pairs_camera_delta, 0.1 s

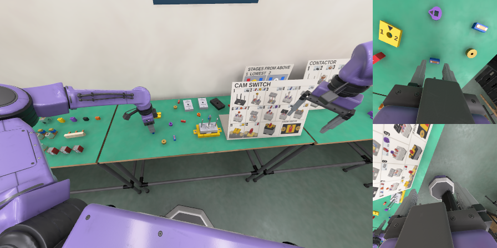R 425 -15 437, 0 63 77, 65 59 -48, 94. L -191 16 681, 0 63 77, 34 73 -60, 43. Base. Camera 585, 0 -63 -77

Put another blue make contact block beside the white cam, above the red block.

R: position x=+1 y=+0 z=+0 | L: position x=-2 y=+0 z=+1 rotation rx=+0.1 ry=+0.2 rz=+0.3 | base forward=+0 left=+0 turn_left=+0.0
